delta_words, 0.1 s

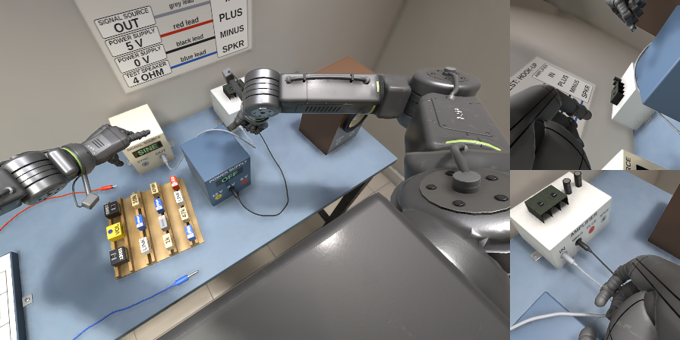R -46 472 429, -62 79 1, 56 43 70, 13, tips 14 21 90, 15 58 91, 5 37 63, -9 34 56, -18 33 50. L -288 462 355, 4 84 55, -66 43 -61, 61, tips 13 11 103, 13 -89 104, 5 -37 62, -8 -34 56, -18 -33 50. Base. Head -32 57. Camera 1466, 0 84 54, 100 0 0

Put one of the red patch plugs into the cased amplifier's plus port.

R left 12 up 12 away 23 tipaway 1 ccw 1 tipright 1 open 1t500500500m500500500r500500499l500500500 L right 0 close 1t500499500i500501500m500500500r500500500l500500499 B500500500
